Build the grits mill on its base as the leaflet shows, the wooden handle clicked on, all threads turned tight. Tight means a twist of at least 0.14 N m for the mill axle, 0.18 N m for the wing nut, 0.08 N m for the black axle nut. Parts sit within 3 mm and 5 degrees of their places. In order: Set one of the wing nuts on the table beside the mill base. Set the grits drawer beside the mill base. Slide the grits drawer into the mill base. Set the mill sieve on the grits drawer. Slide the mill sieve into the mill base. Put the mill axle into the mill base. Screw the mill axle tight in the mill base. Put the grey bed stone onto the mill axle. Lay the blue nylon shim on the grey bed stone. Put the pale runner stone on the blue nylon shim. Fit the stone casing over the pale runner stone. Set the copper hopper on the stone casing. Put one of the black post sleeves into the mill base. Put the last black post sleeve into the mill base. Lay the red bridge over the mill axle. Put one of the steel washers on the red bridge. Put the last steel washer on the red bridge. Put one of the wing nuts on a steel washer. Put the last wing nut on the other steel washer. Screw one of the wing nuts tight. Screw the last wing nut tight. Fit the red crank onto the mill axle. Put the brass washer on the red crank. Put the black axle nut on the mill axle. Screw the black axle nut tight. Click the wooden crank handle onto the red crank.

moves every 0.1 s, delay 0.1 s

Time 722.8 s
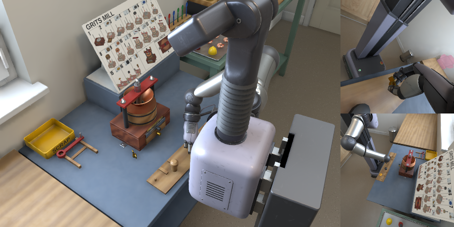C543 R517746465500600500486500401008t513529604i520549605m505549605r492535548e571654479

R488474515500513499500
R483471523499520499500e509497496
R478468531499526499500e508496496
R473461539499532499500e508496496
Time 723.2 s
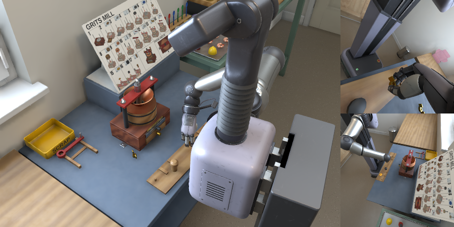C543 R514739469501600500475500403008t513529604i520549605m505549605r492536547e575654477

R469456545500536499500e506497497
R466450550500538499500e501497500
R463448553500538500500
R462446556499536500500
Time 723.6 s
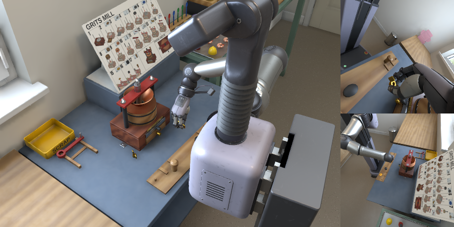C543 R505726482502600499442500419008t513529604i520549605m505549605r492536547e577653476

R460446557499533500500
R461448555499528500500
R462451552500524500500
R465455547500517500500
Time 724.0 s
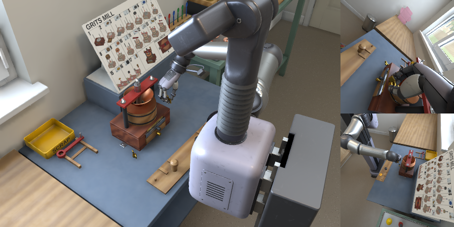C543 R493710500501600497417500445008t513529604i520549605m505549605r492536547e572652478

R467459542500511500500
R471467535500506500500
R476477527
R483492518
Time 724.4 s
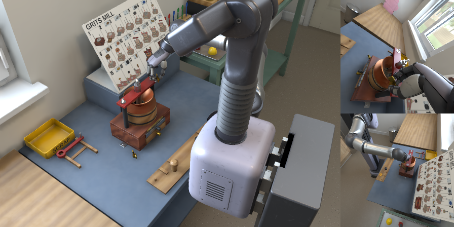C543 R482697515501600496409499458008t513529604i520549605m505549605r492536547e560649483

R490503510
R496507504
R499506501t500510497i498493498m501495498
hold
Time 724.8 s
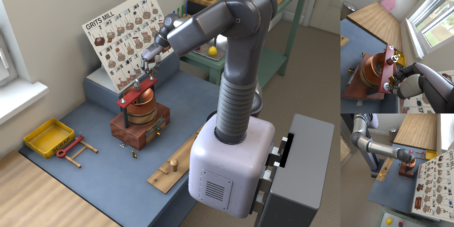C543 R478696519501600496409499459008t513529604i520549605m505549605r492536547e553648485

hold
hold
hold
R499500499
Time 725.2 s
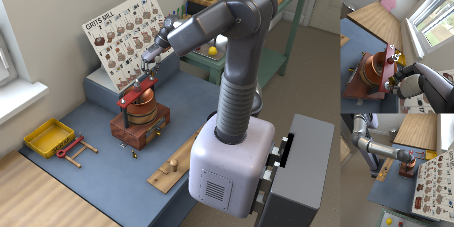C543 R478697520501600497409500459008t513528604i520549605m506549605r492536547e553648485

R498501499
R497501499
hold
hold
hold
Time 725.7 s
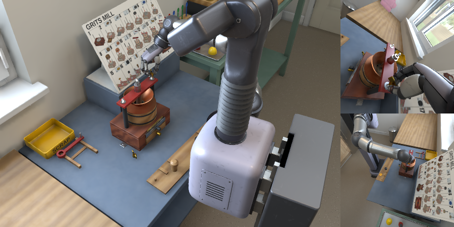C543 R477697520501600497409500459008t513528604i520549605m506549605r492536547e552648485

hold
R500499498501500502500
R500499498502500503500
R500501498
R501503498
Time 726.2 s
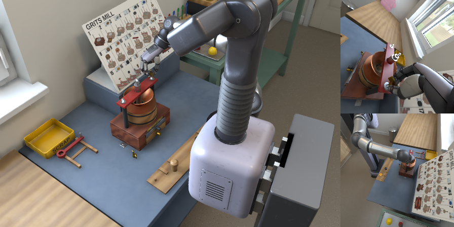C543 R477697520499600498409498459008t513528604i520549605m506549605r492536547e553648485

R500505499
R500506499
R500506499
R500505499
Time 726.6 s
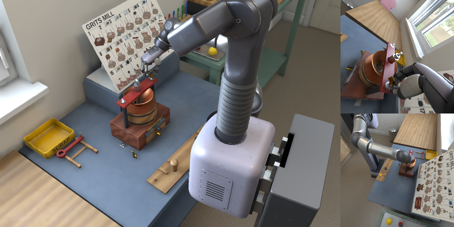C543 R477699520498600498409498459008t513528604i520549605m506549605r492536547e554649484

R500504499
hold
hold
hold
Rt500506498i499497499m500498499
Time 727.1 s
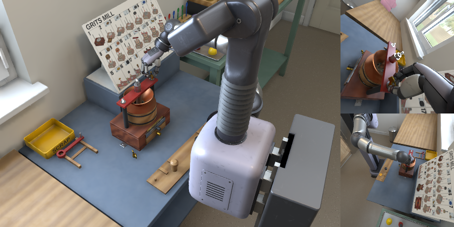C543 R477700519498600498409498459009t513527604i520549605m506549605r492536547e554649484

Rt500501500i500500501m500500501
Rt500499500i500502500m500502500
Rt500497500i500503500m500503500
Rt500496500i500504499m500504499
Rt500494500i500507500m500507500r500499502
Rt500497500r500499504
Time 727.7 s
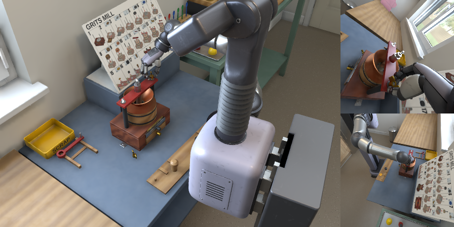C543 R477700520499600498409498459016t513524604i520553605m506552605r492536547e554649484

Ri500503500r500500505
Rr500499505
Rm499500500r500499504
R500494499r500499503
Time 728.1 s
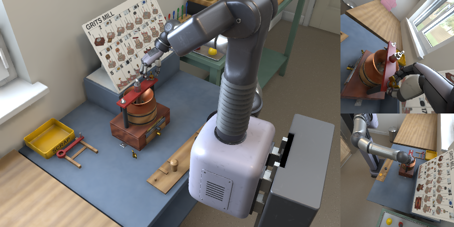C543 R477700520499600498409498459023t513522604i520557605m506557605r492534553e554649484

R500485498r500500502
R501479494501499500500t500498500i500502500m500501500
R504478485
R508480472501497500500
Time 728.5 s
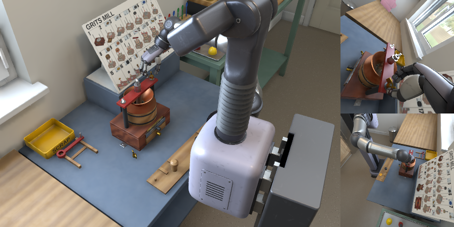C543 R477696519498600499409498459024t513521604i520558605m505558605r492534555e554648484

R512484457501496500500m500501500
R514491443501496499500
R513501432500496499500
R507517429500497499500
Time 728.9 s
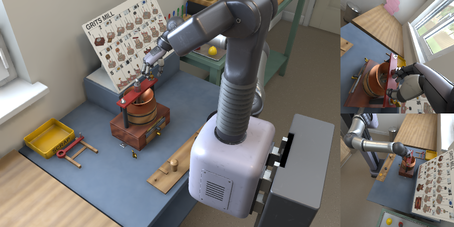C543 R481692506499600500410499456026t513520604i520559605m505559605r492534555e563649482

R499535431
R491551436499500500500
R486561440499501501500
R482567444
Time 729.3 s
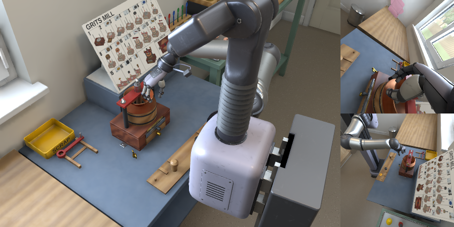C543 R481703485500600500411500455026t513520604i520559605m505559605r492534555e571651479

R477569449
R471570457
R463569467500498500500e439510516
R459565477e435516513
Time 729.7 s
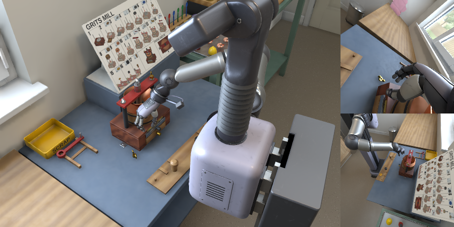C543 R474725470500600499411499455026t513520604i520559605m505559605r492534555e564652482

R460558484500497500500e437519508
R468547490
R479537494501498501500
R489525497
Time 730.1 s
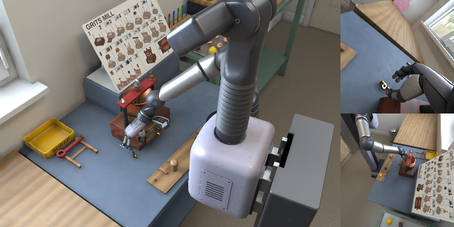C543 R462743465500600499412500453026t513520604i520559605m505559605r492534555e544657485

hold
hold
hold
R500500499500500500500
